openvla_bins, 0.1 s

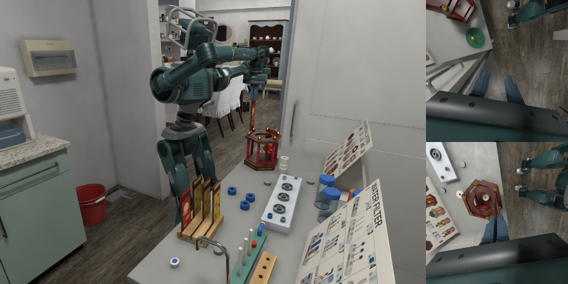R 208 -224 1272, -1 93 37, -90 -16 40, 4. L 291 -334 1535, -1 93 37, -55 -31 78, 36. Base. Camera 1436, 1 -93 -37

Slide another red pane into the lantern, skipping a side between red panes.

128 130 129 128 128 128 0 128 128 128 128 128 128 83 128 128 128
